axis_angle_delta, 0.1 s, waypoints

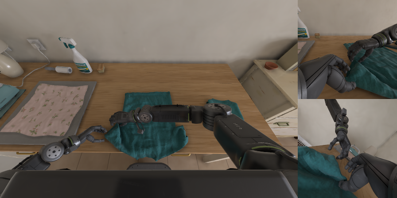R 359 180 827, 1 48 -88, 0 88 48, 33, tips 13 17 104, 17 62 105, 3 62 105, -10 63 102, -23 64 92. L 294 237 837, 0 -70 -72, -100 0 0, 33, tips 13 -17 104, 18 -62 105, 4 -62 105, -11 -62 102, -23 -64 92. Base. Head 0 54. Camera 124 2 1403, 58 0 -81, 0 -100 0

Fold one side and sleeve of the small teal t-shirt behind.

right position: 0.0 0.0 1.0; rotation: -0.10 0.93 -0.36 0.4; gripper: 3.5; thumb: 0.0 -0.1 0.0; index: 0.0 0.1 0.0; middle: 0.0 0.1 0.0; ring: 0.0 0.1 0.0; little: 0.0 0.1 0.0
left position: 0.4 1.4 2.6; rotation: -0.04 -0.90 0.44 0.1; gripper: 3.5; thumb: 0.0 0.2 0.0; index: 0.0 -0.1 0.0; middle: 0.0 -0.1 0.0; ring: 0.0 -0.1 0.0; little: 0.0 -0.1 0.0
base: 0.0 0.1 0.0
head: -0.5 -0.1
